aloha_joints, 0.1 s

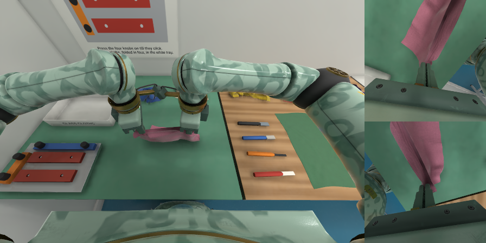R joints 92 18 -81 117 128 -123 58, 379 -24 941, -1 1 -100, 99 -14 -1, 2. L joints 89 40 -76 129 130 -125 55, 380 137 942, 0 0 -100, -97 -24 0, 2. Torso joints 268. Base. Head 0 55. Camera 168 0 1291, 57 0 -82, 0 -100 0
[1.549, 0.696, -1.331, 2.251, 2.274, -2.175, 0.962, 0.02, 1.599, 0.316, -1.407, 2.036, 2.239, -2.146, 1.013, 0.02, 0.268, 0.000, 0.000, 0.000, -0.001, 0.960]

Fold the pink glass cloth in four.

[1.518, 0.696, -1.345, 2.282, 2.245, -2.173, 0.987, 0.04, 1.558, 0.315, -1.411, 2.069, 2.208, -2.155, 1.045, 0.05, 0.268, 0.000, 0.000, 0.000, -0.004, 0.961]
